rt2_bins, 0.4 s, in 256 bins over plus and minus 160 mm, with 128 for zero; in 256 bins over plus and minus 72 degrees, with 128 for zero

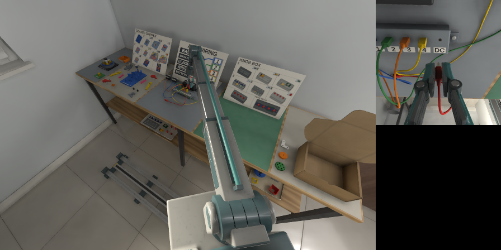R 878 -20 913, -16 16 -97, -64 -77 -2, 10. Base. Camera 28 156 1561, 60 -11 -79, -19 -98 0

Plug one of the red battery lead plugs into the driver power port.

0 136 120 101 136 142 124 255 128 128 128
